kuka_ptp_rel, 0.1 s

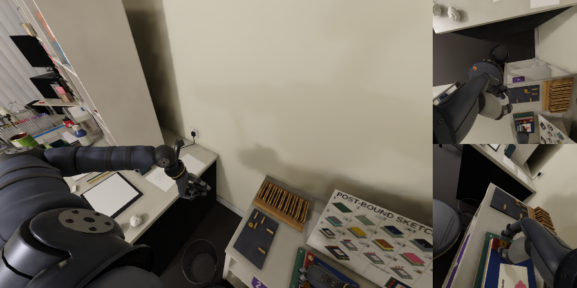R joints 45 62 -99 103 75 -15 -31, 355 -219 61, 0 0 -100, 38 92 0, 12, tips 15 33 124, 25 60 125, 6 60 125, -10 43 56, -22 42 51. L joints 30 83 -48 132 83 -59 156, 388 235 304, 33 -81 -49, 19 -45 87, 17, tips 15 -31 125, 24 -62 126, 6 -63 125, -10 -40 66, -21 -39 60. Torso joints 867. Base. Camera 125 42 809, 67 37 -64, 48 -88 0

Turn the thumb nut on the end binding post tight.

R: PTP_REL {A1 -4.50, A2 0.13, A3 4.97, A4 0.83, A5 -7.83, A6 -1.24, A7 8.57}
R: GRIP(0.0)
R: SET_thumb({thumb_x -1.0, thumb_y -1.0, thumb_z 0.0})
R: SET_middle({middle_x 0.1, middle_y 1.2, middle_z 0.1})
L: PTP_REL {A1 -0.01, A2 0.00, A3 -0.01, A4 -0.07, A5 0.05, A6 0.02, A7 -0.08}
L: GRIP(16.5)
